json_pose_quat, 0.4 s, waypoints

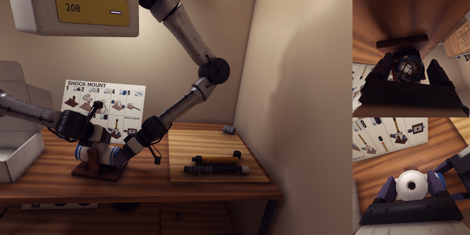R 2 10 147, -39 65 -65, 85 52 0, 70. L 84 55 70, -42 -56 -71, 48 -81 34, 82. Base. Camera 658 -336 539, -58 71 -39, 76 65 6
{"right": {"position": [0.002, 0.010, 0.147], "rotation": [0.365, -0.444, -0.791, -0.207], "gripper": 0.070}, "left": {"position": [0.084, 0.055, 0.070], "rotation": [0.247, 0.906, 0.189, -0.286], "gripper": 0.082}, "base": [0.000, 0.000, 0.000]}

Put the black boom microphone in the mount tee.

{"right": {"rotation": [0.366, -0.444, -0.791, -0.207], "gripper": 0.060}, "left": {"position": [0.092, 0.062, 0.077], "rotation": [0.249, 0.906, 0.190, -0.285]}}
